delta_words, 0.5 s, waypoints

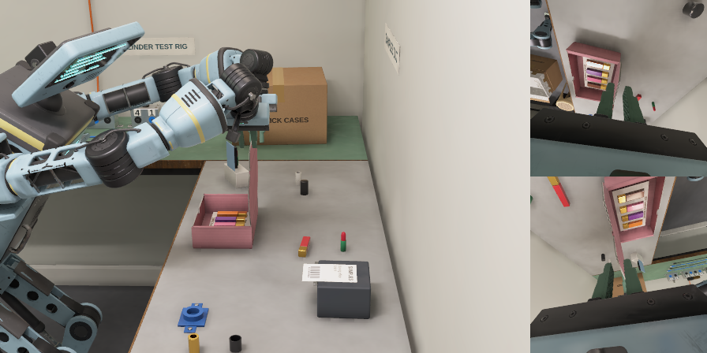R -53 537 1619, 4 82 58, -100 1 6, 18. L -36 609 1866, -2 95 -32, 100 0 -6, 16. Base. Camera 818, -1 36 93, 100 2 0

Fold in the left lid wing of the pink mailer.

R right 2 down 29 away 16 tipaway 0 L down 30 near 12 tipaway 0 B500500500
